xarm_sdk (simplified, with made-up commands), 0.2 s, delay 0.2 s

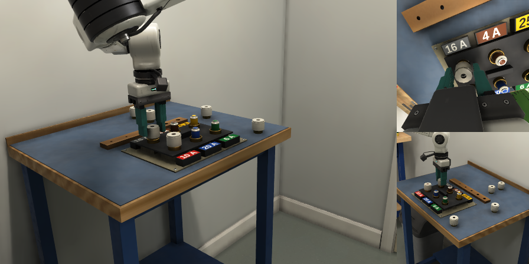R 647 -76 61, 0 0 -100, -65 -76 0, 43. Base. Camera 334 826 373, 20 -93 -32, -98 -20 -3
arm.set_servo_cartesian([647.3, -75.9, 61.3, 179.9, -0.2, -40.8])
arm.set_gripper_position(391)
base.move(0.0, 0.0, 0.0)

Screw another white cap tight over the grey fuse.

arm.set_servo_cartesian([647.0, -76.2, 61.1, 179.9, -0.3, 15.5])
base.move(0.1, 0.2, 0.0)
